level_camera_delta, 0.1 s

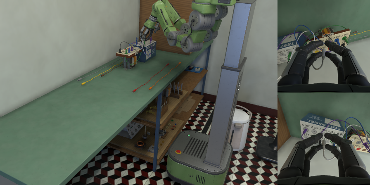R 139 487 2173, -24 96 13, -21 8 -97, 3, tips 18 -10 147, 18 10 147, -18 11 147, -18 -11 147. L 55 497 1958, -38 92 6, -61 -20 -76, 3, tips 18 9 147, 18 -10 147, -18 -11 147, -18 11 147. Base. Camera 742, 1 44 90, 100 -3 0

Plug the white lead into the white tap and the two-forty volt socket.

R483506517494501504499t500501500i500500500m500468481r500533480 L486498546511493487499i500500501m500525487r500473485 B500500500
